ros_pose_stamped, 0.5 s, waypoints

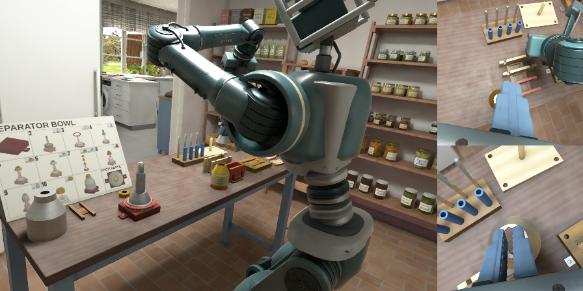R 516 -252 169, 54 -20 -82, -36 -93 0, 9. L 382 -84 398, 50 -26 -82, -48 -88 -1, 0. Base. Camera -256 727 470, 61 -74 -28, -75 -65 10
right_pose: {position: {x: 0.5159, y: -0.2518, z: 0.1687}, orientation: {x: 0.938, y: -0.173, z: 0.296, w: 0.053}}
right_gripper: {position: 0.0085}
left_pose: {position: {x: 0.3825, y: -0.0843, z: 0.3977}, orientation: {x: 0.924, y: -0.240, z: 0.289, w: 0.068}}
left_gripper: {position: 0.0000}
base: {forward: 0.0000, left: 0.0000, turn_left: 0.000}

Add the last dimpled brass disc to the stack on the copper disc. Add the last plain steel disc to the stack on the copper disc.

right_pose: {position: {x: 0.4598, y: -0.1213, z: 0.1703}, orientation: {x: 0.928, y: -0.215, z: 0.295, w: 0.067}}
right_gripper: {position: 0.0110}
left_pose: {position: {x: 0.3828, y: -0.0842, z: 0.4555}, orientation: {x: 0.924, y: -0.240, z: 0.290, w: 0.068}}
left_gripper: {position: 0.0036}
base: {forward: 0.0001, left: 0.0000, turn_left: 0.000}
